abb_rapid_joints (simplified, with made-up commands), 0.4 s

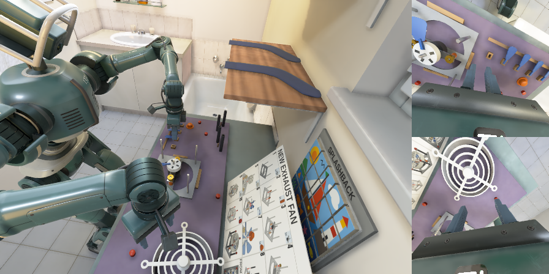R joints 118 52 -112 82 -73 93 62, 510 -344 182, -1 0 -100, -58 -82 0, 63. L joints 110 27 -106 101 -73 79 -99, 438 76 120, -1 -3 -100, -19 98 -2, 21. Torso joints 326. Base. Camera 622 -532 675, -6 75 -66, 99 15 7
T_ROB_R: MoveAbsJ [117.8,51.9,-112.2,81.6,-73.2,93.0,62.0], v10, fine, tool0;
T_ROB_R: g_MoveTo 63.2;
T_ROB_L: MoveAbsJ [109.8,27.3,-105.9,101.0,-73.0,79.3,-99.1], v10, fine, tool0;
T_ROB_L: g_MoveTo 21.2;
Set_torso [326.2];
Set_base [0.0,0.0,0.0];

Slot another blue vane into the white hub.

T_ROB_R: MoveAbsJ [117.7,52.0,-112.2,81.7,-73.3,92.9,62.0], v10, fine, tool0;
T_ROB_L: MoveAbsJ [110.3,44.0,-110.0,109.4,-77.5,79.5,-111.9], v300, fine, tool0;
